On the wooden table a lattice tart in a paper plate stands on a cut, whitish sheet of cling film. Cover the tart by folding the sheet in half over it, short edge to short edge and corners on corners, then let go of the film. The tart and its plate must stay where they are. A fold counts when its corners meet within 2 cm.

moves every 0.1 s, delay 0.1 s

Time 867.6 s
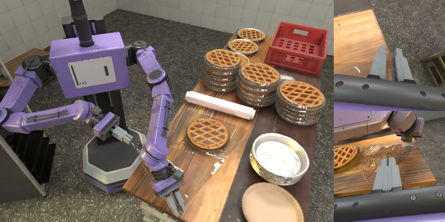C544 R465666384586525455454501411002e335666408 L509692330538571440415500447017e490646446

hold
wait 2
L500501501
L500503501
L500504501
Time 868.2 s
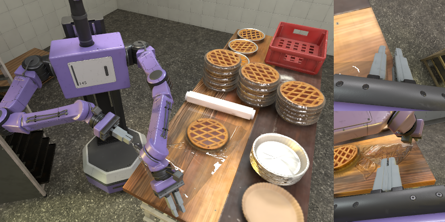C544 R465666384586525455454501411002e335666408 L508693330538571440415500447017e490646446

L500504501
L500503501
L500503501
L499503500
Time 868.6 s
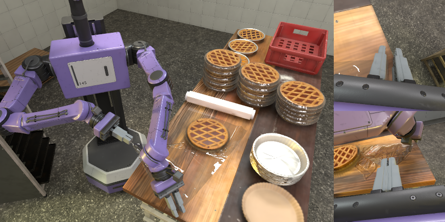C544 R465666384586525455454501411002e335666408 L509694330538571440415500447017e491646446

L499503500
L499503500
L500503500
L500500500
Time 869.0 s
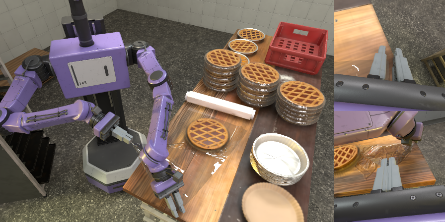C544 R465666385586525455454501411002e335666408 L509695330538570440415500447017e491647446

hold
hold
hold
hold
hold
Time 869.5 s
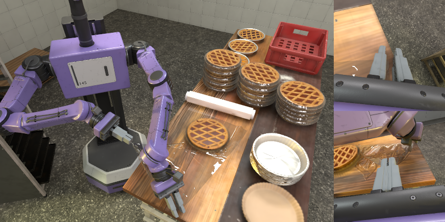C544 R465666385586525455454501411002e335666408 L509695330538571440415500447017e491647446

hold
hold
L500502500
hold
L500503499
L500503499500500501497
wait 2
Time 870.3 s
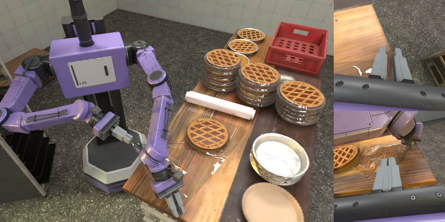C544 R465666385586525455454501411002e335666408 L509695330537570440415500447014e490647446

L499504499
L499504499501500500497
R500500499
L499504499
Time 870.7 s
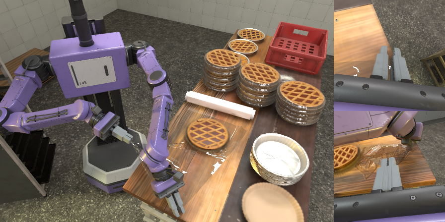C544 R465666385586525455454501411002e335666408 L509695330538571440415500447012e490647446

hold
L499504499500501501497
hold
L499504499500501500497
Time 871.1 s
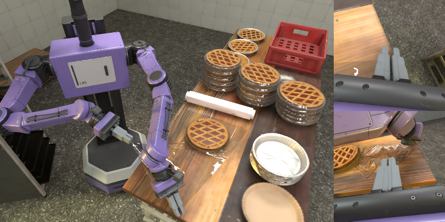C544 R465666385586525455454501411002e335666408 L509695330537571440415500447008e490647446

L499504499500500500500
L499504499500500500505
hold
L499504499501500501497
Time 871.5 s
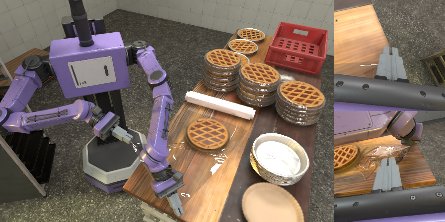C544 R465666385586525455454501411002e335666408 L509695330538570440415500447003e491647446

hold
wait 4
L499502499
L499499499
L501493500
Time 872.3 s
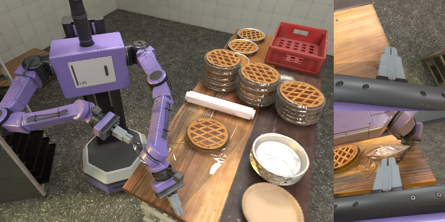C544 R465666385586525455454501411002e335666408 L509695330537571440415500447000e490647446

L503486501499501500500
L506481503
L507480503
L505487502
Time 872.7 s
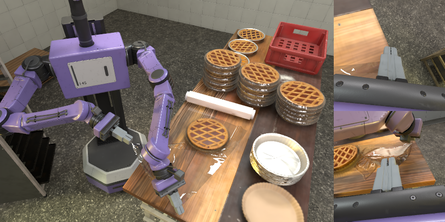C544 R465666384586525455454501411002e335666408 L510690331537571439415500448000e493644448

hold
L500499500
R499500500
hold
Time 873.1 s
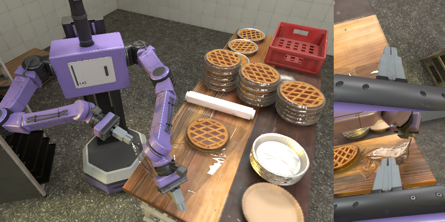C544 R465666384586525455454501411002e335666408 L511688331537571439415500448000e493643448

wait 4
R500496499 L504494501501499500500
R502492498499501499500 L510486503
R505484496 L519472506
R507479495 L527462509
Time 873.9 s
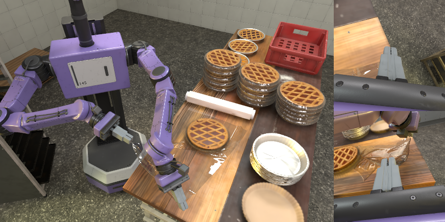C544 R466664384586524455453501412002e336665407 L514684332537571440415500447000e494641448

R510475494 L533455511
R512475495 L534455512
R515475496 L535456513500499500500
R516476498500499500500 L535456514
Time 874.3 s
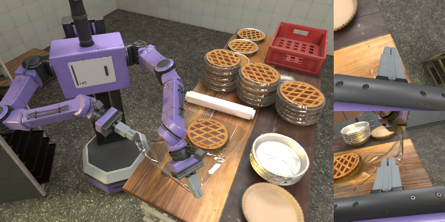C544 R471655382586524454453500412002e341659406 L526668336537571440415500447000e498635452

R519475501499497500500 L536457516500497500500
R521475505499494500500 L535458518500495500500
R523474509500491500500 L534458521500493500500
R524473513500489500500 L534459523500492499500
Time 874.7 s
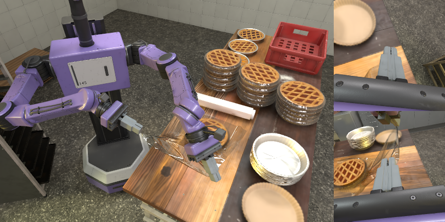C544 R478646383588524460458500409002e348653405 L538653342540571442418500443000e500629454

R526472518500487500500 L534460527500490499500
R527471523500486500500e523483502 L533462530500489500500
R528472528500485500500e524485503 L533464534500487500500
R528474533500484500500e525486504 L532467537500486500500
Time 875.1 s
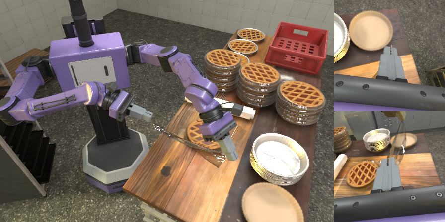C544 R488636390593525475474500404002e356647406 L550639352547571448426500433000e503623459

R528478539500483500500e524488505 L531472541501485500500
R527480543500483500500e526491506 L530476545501485501500
R527486547500483500500e527496507 L530483548501484501500
R527492550500483500500e528500508 L530490551501484502500
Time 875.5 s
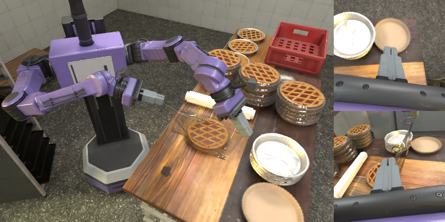C544 R498629405597525494494500400002e365643408 L561630367556572458440500420000e509617468

R527500552500483500500e528503509 L529499552502484502500
R526506552500484500500e528506510 L528506552502484502500
R525512552500486500500e529510511 L527513551502484502500
R524517550500488500500 L526518551501484502500
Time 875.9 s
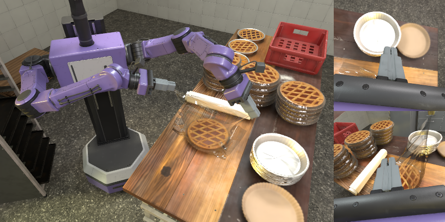C544 R507631423596526513514500401002e375644412 L571631386561573470456500410000e518615480

R523522549500490500500 L526523549501485502500
R523526547500491500500 L524527548501486502500
R522530545 L523531545501487502500
R520533541500497500500 L522534543501488502500
